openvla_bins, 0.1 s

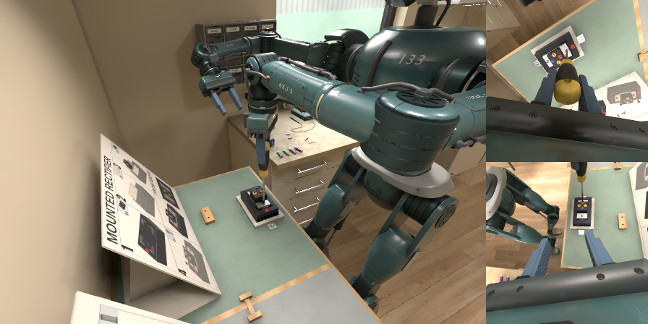R -38 -173 767, 49 86 -13, -79 37 -49, 54. L 52 -18 611, 4 85 53, -32 51 -80, 32. Base. Camera 528, -5 -84 -54

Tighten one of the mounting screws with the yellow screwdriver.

128 128 128 128 128 128 124 128 128 128 130 162 150 2 128 128 128
